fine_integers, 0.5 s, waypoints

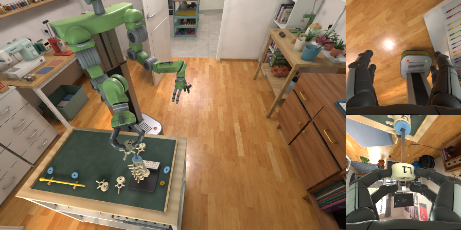R 686 -420 344, 57 -42 -71, 59 81 0, 38, tips 18 -26 131, 18 28 131, -18 20 128, -18 -20 128. L 469 195 94, 0 0 -100, 0 -100 0, 126, tips 18 74 147, 18 -74 147, -18 -74 147, -18 74 147. Base. Camera 1051 -551 877, -47 51 -72, 77 63 -6
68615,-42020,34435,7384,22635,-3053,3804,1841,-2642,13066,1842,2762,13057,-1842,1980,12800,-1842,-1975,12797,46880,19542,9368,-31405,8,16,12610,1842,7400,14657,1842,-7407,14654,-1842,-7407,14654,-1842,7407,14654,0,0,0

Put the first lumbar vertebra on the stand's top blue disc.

68595,-41983,26585,7384,22638,-3048,2345,1841,-2184,12901,1842,2009,12818,-1842,1953,12779,-1842,-1948,12776,46863,19543,9380,-31411,8,10,12610,1842,7400,14657,1842,-7408,14654,-1842,-7408,14654,-1842,7407,14654,-5,-1,-1
